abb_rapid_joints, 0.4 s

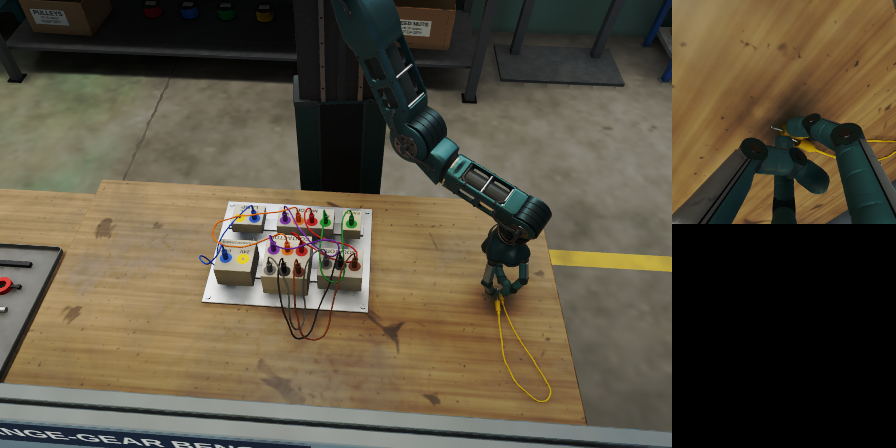R joints -49 25 57 16 -98 46, 365 328 854, 31 2 -95, 95 5 31, 19, tips 0 29 107, 10 6 150, -11 6 150. Torso joints 825. Base. Camera 988 -69 1866, -63 3 -77, 5 100 0
MoveAbsJ [-49.3,25.2,56.9,15.8,-97.5,46.0], vmax, fine, tool0;
g_MoveTo 18.8;
Set_thumb [0.0,29.2,106.8];
Set_index [10.0,5.8,149.7];
Set_middle [-10.7,6.2,150.1];
Set_torso [824.7];
Set_base [0.0,0.0,0.0];

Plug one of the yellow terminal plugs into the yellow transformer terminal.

MoveAbsJ [-49.4,25.1,57.6,15.8,-98.1,46.2], vmax, fine, tool0;
g_MoveTo 4.3;
Set_thumb [0.0,29.2,104.8];
Set_index [-7.3,-4.4,137.5];
Set_middle [8.0,-4.2,136.3];
Set_base [0.1,0.0,0.0];
